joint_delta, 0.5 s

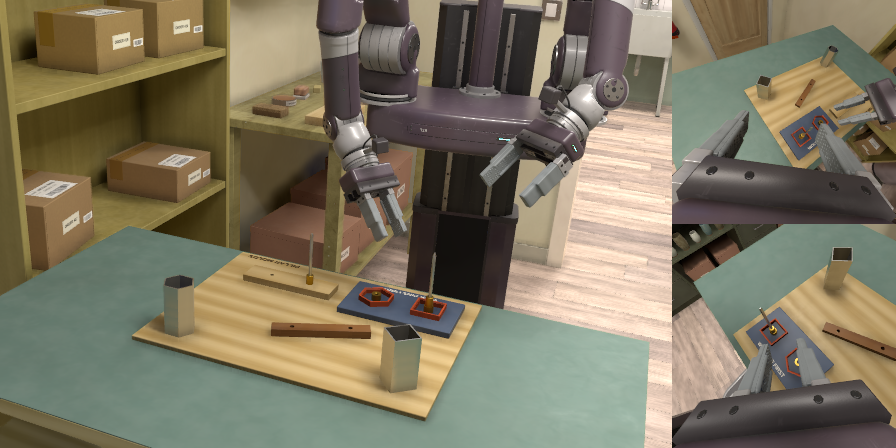R joints 15 23 53 118 128 50 -17, 345 -123 1014, 44 51 -74, 76 -65 1, 36. L joints 3 -3 49 116 109 41 22, 410 71 1145, 46 -59 -66, -79 -62 0, 94. Torso joints 875. Camera 1643 23 1544, -91 -17 -37, -21 98 6

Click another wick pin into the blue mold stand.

R803474516535415492451500 L500500500499501499500500
